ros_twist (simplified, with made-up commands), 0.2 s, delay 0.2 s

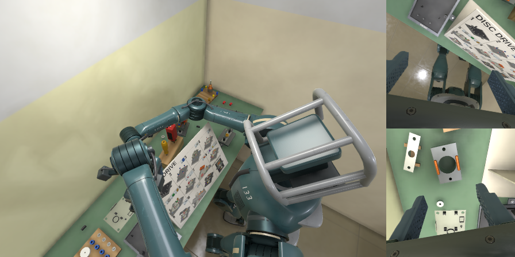R 558 -44 185, -1 1 -100, -99 14 1, 68. L 393 138 432, 0 0 -100, 0 -100 0, 110. Base. Camera 233 274 958, 15 -58 -80, -97 -23 -1

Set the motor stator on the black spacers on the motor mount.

right_twist: {linear: {x: 0.001, y: 0.003, z: -0.006}, angular: {x: -0.01, y: 0.02, z: -0.04}}
right_gripper: {position: 0.068}
left_twist: {linear: {x: 0.000, y: 0.000, z: 0.000}, angular: {x: 0.00, y: 0.00, z: 0.00}}
left_gripper: {position: 0.110}
cmd_vel: {linear: {x: 0.000, y: 0.000}, angular: {z: 0.00}}
